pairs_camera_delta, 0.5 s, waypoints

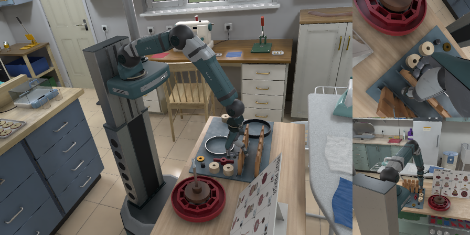R 299 168 1180, 68 69 24, -68 48 56, 14, tips 15 36 125, 22 64 95, 5 66 100. Base. Camera 1699, -14 -84 -53

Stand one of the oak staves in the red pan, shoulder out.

position x=+0 y=+0 z=+0 grip=-14 thumb thumb_x=+3 thumb_y=+18 thumb_z=-6 index index_x=+0 index_y=+0 index_z=+0 middle middle_x=+0 middle_y=+0 middle_z=+0 | base forward=+0 left=+0 turn_left=+0.0
